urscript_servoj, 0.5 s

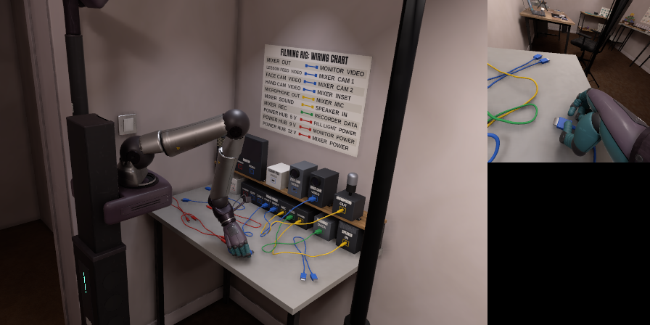R joints 46 70 20 118 56 -61 31, 362 -261 5, 37 -17 -91, -48 -88 -3, 4, tips 18 33 104, 18 59 108, 6 44 74, -10 41 66, -22 39 60. Torso joints 786. Base. Camera -594 -1186 858, 66 67 -34, 72 -69 5
servoj([0.7952, 1.2246, 0.3518, 2.0633, 0.9814, -1.0652, 0.5408])
rq_move(244)
set_thumb([0.018, 0.033, 0.104])
set_index([0.018, 0.059, 0.108])
set_middle([0.006, 0.044, 0.074])
set_ring([-0.010, 0.041, 0.066])
set_little([-0.022, 0.039, 0.060])
set_torso([0.786])
set_base([0.000, 0.000, 0.0000])

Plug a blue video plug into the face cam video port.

servoj([0.7612, 1.2417, 0.3353, 2.0655, 0.9507, -1.0969, 0.5359])
rq_move(255)
set_thumb([0.019, 0.045, 0.100])
set_index([0.020, 0.048, 0.102])
set_middle([0.006, 0.044, 0.071])
set_ring([-0.010, 0.041, 0.063])
set_little([-0.021, 0.039, 0.057])
